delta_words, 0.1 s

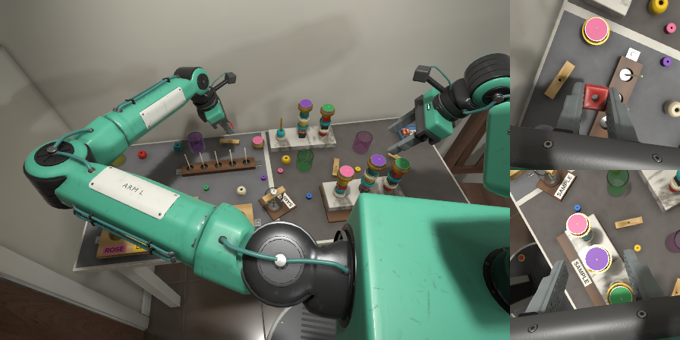R 308 518 457, -47 87 14, 28 0 96, 61. L -112 649 641, 35 93 11, 31 0 -95, 23. Base. Camera 788, -4 81 59, 100 4 0

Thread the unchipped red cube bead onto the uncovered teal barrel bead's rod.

R right 0 L right 49 up 5 away 17 cw 5 close 13 B500500500
